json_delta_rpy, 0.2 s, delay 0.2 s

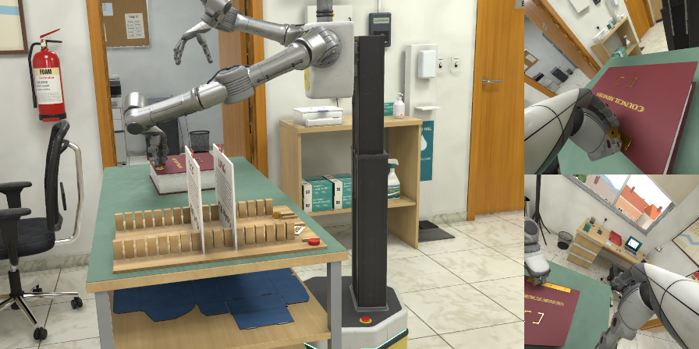R 557 76 1283, 0 0 -100, 100 0 0, 104, tips 9 -10 133, 25 112 135, 7 113 135, -11 113 131. L 657 342 948, 0 0 -100, 20 98 0, 18, tips 15 -32 134, 26 -65 135, 7 -66 135, -11 -43 69. Base. Camera 212 2231 1333, 5 -97 -23, -100 -4 -3

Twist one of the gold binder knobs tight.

{"right": {"position": {"x": 0.1, "y": 0.0, "z": 0.0}}, "left": {"position": {"x": 0.8, "y": 0.8, "z": -0.5}, "rotation": {"roll": 0.3, "pitch": -0.3, "yaw": -22.1}, "grip": 0.02, "thumb": {"thumb_x": -0.1, "thumb_y": -1.3, "thumb_z": -1.2}, "ring": {"ring_x": 0.0, "ring_y": -1.0, "ring_z": -1.9}}}
